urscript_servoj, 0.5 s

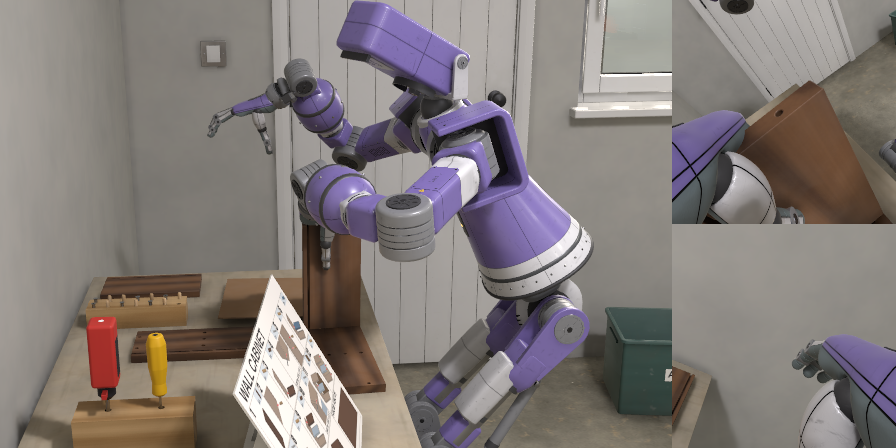R joints 74 54 -11 126 41 -105 42, 515 -322 323, 25 -7 -97, 93 -26 25, 96, tips 15 -27 114, 21 120 115, 4 121 116, -13 122 112. L joints 100 62 -76 131 101 -62 -29, 341 96 164, -4 1 -100, 6 100 0, 10, tips 16 -32 124, 20 -59 125, 4 -57 125, -12 -55 121. Torso joints 391. Base. Camera 476 1875 791, -8 -95 -29, -100 9 -1
servoj([1.2874, 0.9406, -0.1897, 2.1989, 0.7086, -1.8248, 0.7401]) # right
rq_move(0) # right
set_thumb([0.015, -0.027, 0.114]) # right
set_index([0.021, 0.120, 0.115]) # right
set_middle([0.004, 0.121, 0.116]) # right
set_ring([-0.013, 0.122, 0.112]) # right
servoj([1.7494, 1.0807, -1.3229, 2.2943, 1.7569, -1.0796, -0.4995]) # left
rq_move(227) # left
set_thumb([0.016, -0.032, 0.124]) # left
set_index([0.020, -0.059, 0.125]) # left
set_middle([0.004, -0.057, 0.125]) # left
set_ring([-0.012, -0.055, 0.121]) # left
set_torso([0.391])
set_base([0.000, 0.000, 0.0000])

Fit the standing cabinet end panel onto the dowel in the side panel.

servoj([1.2944, 0.9376, -0.1947, 2.1959, 0.7068, -1.8272, 0.7394]) # right
set_index([0.021, 0.120, 0.114]) # right
set_middle([0.004, 0.120, 0.116]) # right
set_ring([-0.013, 0.123, 0.111]) # right
servoj([1.7282, 1.0837, -1.3314, 2.2819, 1.7539, -1.0702, -0.5248]) # left
rq_move(255) # left
set_thumb([0.016, -0.044, 0.120]) # left
set_index([0.020, -0.053, 0.123]) # left
set_middle([0.004, -0.055, 0.123]) # left
set_ring([-0.012, -0.053, 0.120]) # left
